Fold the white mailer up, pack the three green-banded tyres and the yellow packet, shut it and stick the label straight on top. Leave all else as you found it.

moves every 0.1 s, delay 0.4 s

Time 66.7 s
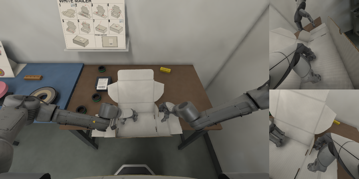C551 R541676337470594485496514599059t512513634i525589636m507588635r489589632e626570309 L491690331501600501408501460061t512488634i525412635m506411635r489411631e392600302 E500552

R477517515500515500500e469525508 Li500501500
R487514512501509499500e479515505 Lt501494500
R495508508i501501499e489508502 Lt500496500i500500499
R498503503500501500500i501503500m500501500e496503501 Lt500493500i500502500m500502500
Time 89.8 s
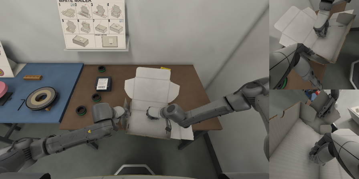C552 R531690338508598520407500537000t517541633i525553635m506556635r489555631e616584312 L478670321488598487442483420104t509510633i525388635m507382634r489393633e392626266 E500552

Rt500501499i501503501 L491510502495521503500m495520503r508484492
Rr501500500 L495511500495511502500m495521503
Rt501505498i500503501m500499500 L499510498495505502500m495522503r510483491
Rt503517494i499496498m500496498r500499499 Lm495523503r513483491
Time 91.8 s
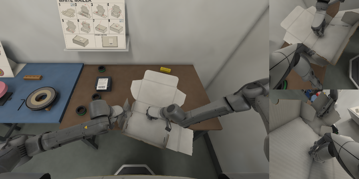C552 R530690338507598519407499537000t519551631i529553634m505551632r489551630e616584311 L475670322486598487434481427104t509511633i525388635m508387635r488384630e388623268 E500552

Rt501506498i500502501m500500499 L506488497501488500500r517492493
Rt504518493i498496498m499496497r500498499 L508481498502486500500r516493494
Rt506528487i497490495m499493496r500497499 L508474499503486500500r516494495
Rt506528487 L507468500504487500500m491520498r515495496
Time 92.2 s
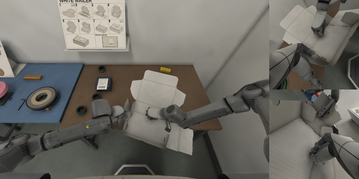C551 R530690338506598519407499537000t517543633i525551634m506553634r489554631e616585311 L476670322486598485436479426104t509511633i525388635m508386635r488383630e391624270 E500552

L505461501504490500500m490514498r514497497
Ri494492496 L504456501504493501500m490511498r513499497
Rt505525488 L502457501504496501500m491507498r513501498
Rt503526488i495490496 L502464501504497501500m491505498r512502499
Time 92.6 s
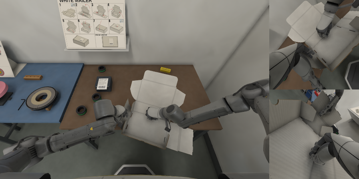C551 R530690338506598519407499537000t518545632i526551633m506552633r489553630e616585311 L480665320489597479453477415101t509511633i525388635m508398638r490379628e397628269 E500552

Rt503527488i496487495 L501475501m492501498
Rt503527488i496487494 Lm499487499r503505502
Rt503526488i494489495 L500498500m503483499r498506503
Rt503526487 Lm504485500r497507503
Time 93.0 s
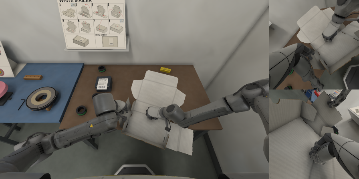C552 R530690338507598519407499537000t518546632i525552633m506551633r489552630e616585311 L482650319491597478464477410098t509510633i525388635m505404637r491378627e403629274 E500552

Rt503526487 Lm503489499r497507503
Rt503526487 L501500500r497505502
Rt503526487 L501500500
Rt503526487 L502500500m500499500
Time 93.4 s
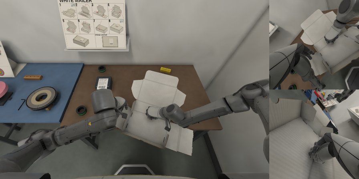C552 R530690339507598520407499537000t518547633i527550633m506551633r489552630e616585311 L482644320491598481465479409101t509510633i525388635m504399636r493379628e405629277 E500552

Rt503526487
Rt503526487
Rt503526487 L501499499
Rt504518492i495494497m500498499
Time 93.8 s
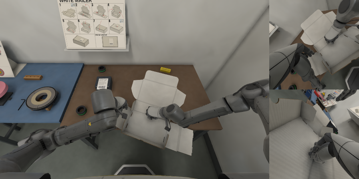C551 R530690339507598520407499537000t518548633i528550634m506551633r489552630e616585311 L482644320491598481465479409104t509510633i525388635m507388635r489386631e405629277 E500552

R505514495t503513494i496497498m500499500r500501500
R503510498t501505496i498503500m500505500r500506501
R500505501501500499500t498491499i502513502m500510501r500512501
R500497501t497480501i502521503m501523504r500515501
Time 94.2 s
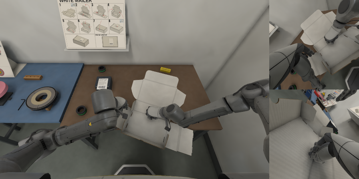C551 R530690339507598520407499537000t518548633i528550634m506551633r489552630e616585311 L482644320491598481465479409104t509510633i525388635m507388635r488387631e405629277 E500552

R501486500t497481501i502523503m501517502
R502470496501500500500t498488501i501518501m500510500r500510500e506474507
R504457494500500501500i498507500r500507500e509462508
R513454495495500502500t500500501i498501500m500501500
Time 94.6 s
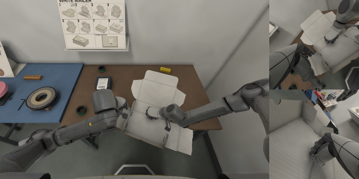C551 R530690339507598520407499537000t517541632i526555633m506559634r489561631e616585311 L482644320491598481465479409104t509510633i525388635m507388635r488387631e405629277 E500552

R524459497490499503500t500501500i499498500
R537470501484498505500
R545479503479498508500t500501500i500499500 L500500500
R549484504476499509500i499499500
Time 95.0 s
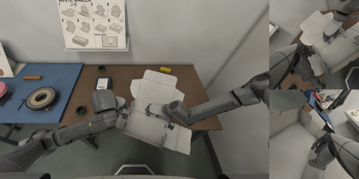C552 R531677337506598520407498537034t514525634i526577636m506573635r489573631e619575313 L482644319491598481465479409104t509510633i525388635m507388635r488387631e405629276 E500552

R547486504477499508500t500501501
R537489504482499507500
R525492503487499505500t500501500
R512496501
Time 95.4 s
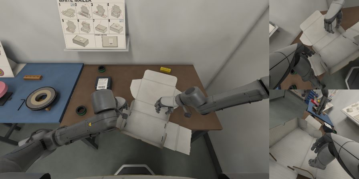C552 R547665337498600496406499535031t515527634i526575636m507574636r489574631e629558308 L482644319491598481465479409104t509510633i525388635m507388635r488387631e405629276 E500552

R503498500
hold
hold
hold
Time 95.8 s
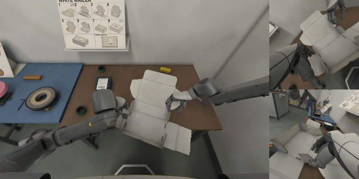C552 R560661338490596473406499534030t515528634i525574636m507574636r489574631e632550305 L482644319491598481465479409104t509510633i525388635m507388635r488387631e404629276 E500552

hold
R499500498
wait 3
R498505497499500500500
R496512495
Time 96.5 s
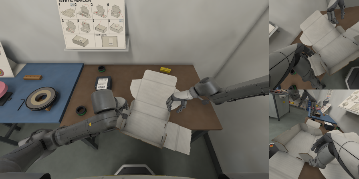C552 R561661338490595472406500534030t515528634i525574636m507574636r489574631e632550306 L482644319491598481465479409104t509510633i525388635m507388635r488387631e404629276 E500552

R493521492498499501500
R491527491498499502500
R491528490498499501500
R493525489499500501500
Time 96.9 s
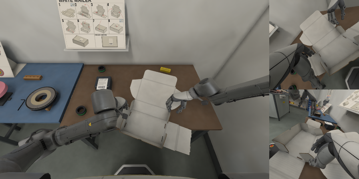C552 R561662338490595472406500534030t515528634i525574636m507574636r489574631e631551306 L482644319491598481465479409104t509510633i525388635m507388635r488387631e404629276 E500552

R494519490
R496514491500500500500
R498507494
hold
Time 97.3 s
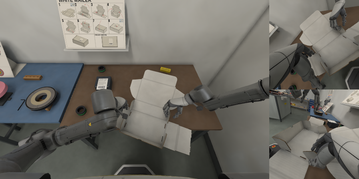C552 R557674334489594468405499532030t515528634i525574636m507574636r489574631e629560307 L482644319491598481465479409104t509510633i525388635m507388635r488387631e404629276 E500552

hold
hold
hold
hold
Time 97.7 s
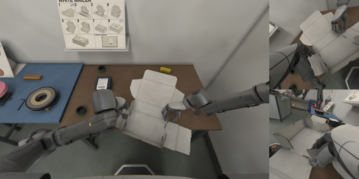C552 R556679331488594467405499532030t515528634i525574636m507574636r489574631e628566307 L482644319491598481465479409104t509510633i525388635m507388635r488387631e404629276 E500552

R499498500
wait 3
Rt501504500i500495500m500496500r500497500
Rt501505500i500493500m500495500r500496500
Rt501505500i500493500m500494500r500496500
Rt501504500i500493500m500494500r500496500
Rt501504500i500493500m500494500r500496500
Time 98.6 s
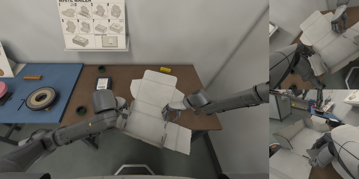C552 R556679331488594468405499532030t515528634i525574636m507574636r489574631e628566307 L482644319491598481465479409104t509510633i525388635m507388635r488387631e404629276 E500552

Rt501504500i500493499m500494499r500496500
Rt501504500i500493499m500494499r500496500
Rt501504500i500494500m500495500r500496500
Rt501504500m500496500r500496500
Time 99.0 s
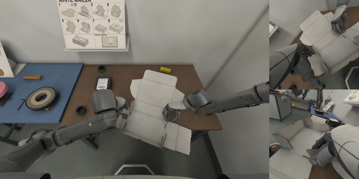C552 R556679331488594468405499532015t516534634i525565636m507566636r489568631e628566307 L482644319491598481465479409104t509510633i525388635m507388635r488387631e404629276 E500552

Rt501504500m500496500r500496500
Rt500504499i499496499m500499500r500495500
Rt501515494i498490496m500496498r500492500
Rt503526489i496484493m499493496r500491500
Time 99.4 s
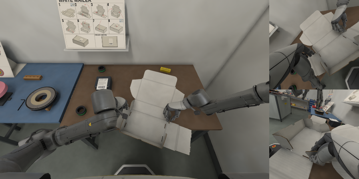C552 R556679331488594468405499532002t517539634i525557636m507559635r489563631e628566307 L482644319491598481465479409104t509510633i525388635m507388635r488387631e404629276 E500552

Rt503529486i496483491m499492495r500495498
Rt503530486i496482492m499492496r500494497
Rt503529487
Rt503528487i498479490r500498499
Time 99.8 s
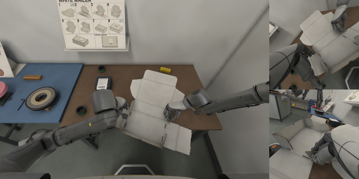C552 R556679331488594468405499532000t517541634i525555636m507557635r489557632e628566307 L482644319491598481465479409104t509510633i525388635m507388635r488387631e404629276 E500552

Rt502528487i497479490
Rt502528487m500494497 L499500499500501499500t501495501i500505501m500504500r500504500
R497499501500499500500t502529487i496481491 L500501500501503499500t501491501i500509501m500507500r500507500
R495499503500498500500t502528487 L500502502502505499500t502489500i500511500m500510500r500509500
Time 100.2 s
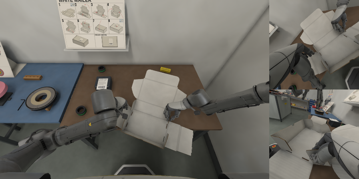C552 R556679331488594468405499532000t517542634i523556636m506555634r489554631e628566307 L482644319491598481465479409104t509510633i525388635m507388635r488387631e404629276 E500552

R492499506500496500500t502529487 L500504504502509498500t502490500i500510500m500510500r500510500
R489499510500494500500t502528487i496480491 L501506506502512497500t502490500i500510500m500510500r500510500
R486499513500493499500t502528487 L501507508503515496500t502490500i500510500m500510500r500511500e481489501
R483499514500492499500t502528487 L501508509504517495500t501495500i500504500m500505500r500505500
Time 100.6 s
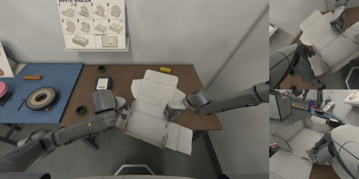C552 R556679331488594468405499532000t517542634i525555636m506555634r488555631e628566307 L482644320491598482463480409096t509505634i525393636m507392635r488391631e404629276 E500552

R481498515500491500500t502528487 L501508509504517495500t501496500i500503500m500505500r500505500
R481499516500490500500t501529487i495481491 L501508508503517495500m500501500r500505500
R480499517500490500500t501529487 L501508508503517495500t500489500i499507500m500503500r500504500
R480499516500490499500t501528487 L502508508504517495500t500499500i500501500
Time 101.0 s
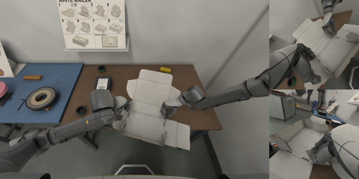C552 R552679335491594467403499525000t517542634i525555636m506555634r488555631e622566312 L483647323491599487448484416069t512492634i525407636m507405635r488404631e398626276 E500552

R481499514500491499500t501529487 L502508509504517495500t500495500i500503500m500503500
R483499512500492500500t501529487 L501508508504517495500t499504500i500498500
R486499510501493500500t501529487 L501507507503515496500
R489499507501495500500t501529487 L501506506502512497500
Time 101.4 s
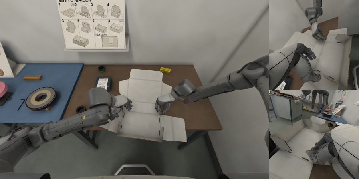C552 R543679343496594465400499509000t517542634i526555636m506555634r488555631e611567320 L484651327495600494425493434056t513484634i524413636m507409635r488410631e392621276 E500552

R493499504500497500500t501529487m500494497 L501503504502508497500
R497499502500498500500t501529487 L501501501501504498500
Rt501529487
R499499499t501529487 L500500499
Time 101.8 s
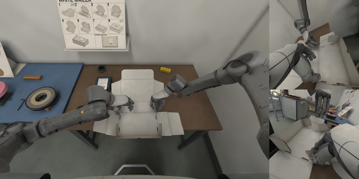C552 R537679348500594465400499498000t517542634i526555636m506555634r488555631e601569326 L486654331500600500412500453058t513486634i525412636m507411635r488410631e387616278 E500552

Rt501529487
Rt501529487m500495497
Rt501529487 L500499499
Rt501529487
R501499499t500529487 L499498498
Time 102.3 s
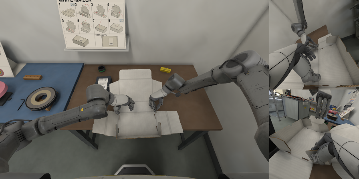C552 R535679349501594465400499496000t517542634i526555636m506555635r488555631e597569327 L486655332502600501409502458059t512487634i524411636m507411635r488410631e386614279 E500552

Rt500529487
Rt500529487r500496498
Rt500528487
Rt500528487
Rt500529487 L501500498
Rt500529487m500495498 L502506497500501500500
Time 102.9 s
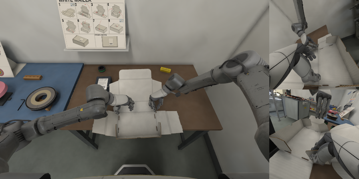C552 R535679349501594465400499496000t517542634i526555636m506556634r488556631e597569327 L485655332502600501409502458059t512487634i524411636m507411635r488410631e386614279 E500552

Rt500529487 L505516496
Rt500528487 L510531495500502500500
Rt500528487 L513544493500502500500
Rt500528487 L512551493501502500500
Rt500528487 L509551495501502500500
Rt500528487 L505547497
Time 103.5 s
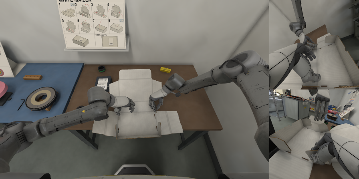C552 R535679349501594465400499496000t517542634i526555636m507556635r488556631e597569327 L487660331502600501409502459059t512487634i524411636m507411635r488410631e387616278 E500552

R500499498t500528487 L501539498
R499502493504503498500t500528487 L499528498
R498504487508507495500t500528487 L499518499
R498508481513511493500t500528487 L500508499
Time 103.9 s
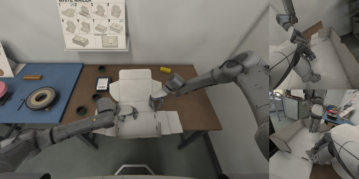C552 R535679349501594465400499496000t517542634i526555636m507556635r488556631e597569327 L491681330502600500408502462059t512487634i524411636m507411635r488410631e393623274 E500552

R497512478516513493500t500528487
R496514479520514495500t500528487 Lt500498500
R495516482523515497500t500528487 L498508499
R495516485523514499500t499528487
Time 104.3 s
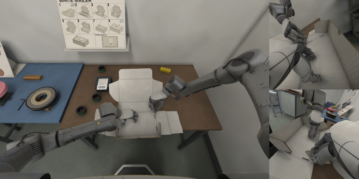C552 R535680347503596473400504502000t517542634i526554636m507556635r488556631e600567327 L492690330501600501408501462061t512488634i524411636m507411635r488411631e397627272 E500552

R496517487520512499500t499528487r501496498 Lt500497501
R497517492513509500500t499528487
R498517496506505500500t499528487 Li501500499m499500500
R500520496501503500500t503529487m499493497r500498499
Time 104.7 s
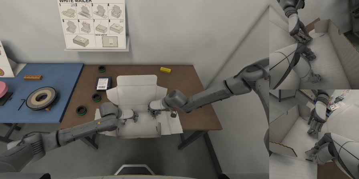C551 R533685341507600503403506524000t517542634i526555636m507556635r488556631e611570320 L492690330501600501408501462061t512488633i525411636m507411635r488411631e397627273 E500552

R501523496500502500500t503530487i495483492 Lt500497501
R501519497t503530486
Rt504531486 Li499500500m501500500
Rt504531486 Li499500501
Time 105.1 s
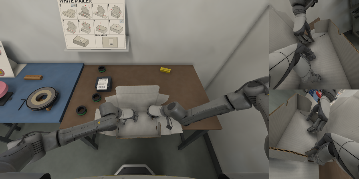C551 R531689341508598520406501535000t517541634i525553635m507555634r489556630e616582313 L492691331500600501408501462060t512488634i525412635m506412635r488411631e397627274 E500552

Rt504531486 Lt501497500
Rt504532486 L499507499
Rt504532486 L499501499
Rt504532486i496486493 L499491498
Rt504532486 L500474498
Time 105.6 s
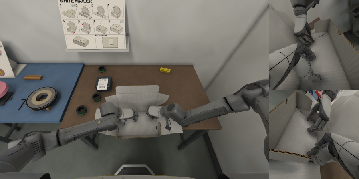C551 R531690341508598521407500536000t517539634i525551635m506553634r489555630e616585312 L492691331500600501408500462060t512487634i525411635m507412635r488411631e398627275 E500552

Rt504532486 L500458498t500501500
R503518497t504532486 L500451497
Rt504532486 L498450496500500499500t500502500
Rt504532486 L491449497500499498500
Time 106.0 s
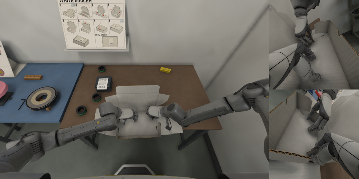C551 R531690340508598520407500536000t517539634i524551634m506553633r489555630e617584312 L492688330501600500408501462057t513485634i525411636m507412635r488411631e397626273 E500552

Rt504532486i497486493 L483449496501498496500
Rt504532486 L473451496502497494500
Rt504532486 L465454496503496493500
Rt504532486 L461454499505491491500
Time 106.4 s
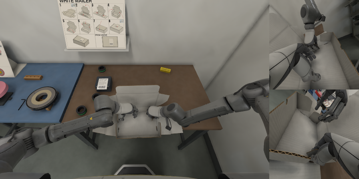C551 R531690341508598520407500536000t517539634i524551634m506553633r489555630e617585312 L491670329502600502408503461058t513486634i525411636m507412635r488411631e392622276 E500552

Rt504532486 L462456502506486489500
Rt504532486 L466461506508480487500
Rt504532486 L472467511509476487500
Rt504532486 L480477521508477489500
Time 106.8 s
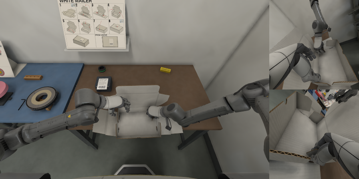C551 R531690341508598520407500536000t517539634i524551634m506553633r489555630e617585312 L481649327510599506410512458059t512487634i525411636m507412635r488411631e378612271 E500552

Rt504532486 L489486532507482492500
Rt504532486 L499499537505489496500
Rt504532486 L505512535
Rt504532486 L507523522
